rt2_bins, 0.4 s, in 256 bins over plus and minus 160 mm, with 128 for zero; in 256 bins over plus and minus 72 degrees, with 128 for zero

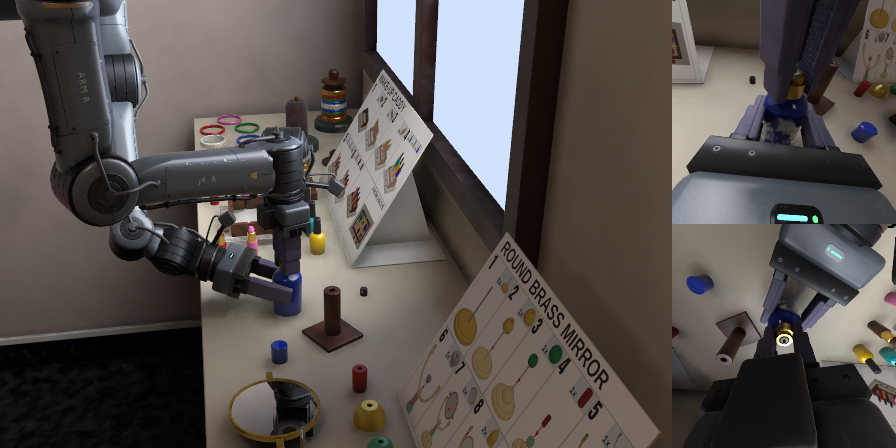R 311 -60 97, 0 0 -100, -32 95 0, 26. L 311 -60 51, 92 -29 -25, -30 -96 0, 50. Base. Camera 218 -1304 799, 13 88 -45, 99 -15 -1

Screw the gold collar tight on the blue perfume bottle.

0 128 128 128 128 127 50 255 128 128 128 128 128 128 147 128 128 128
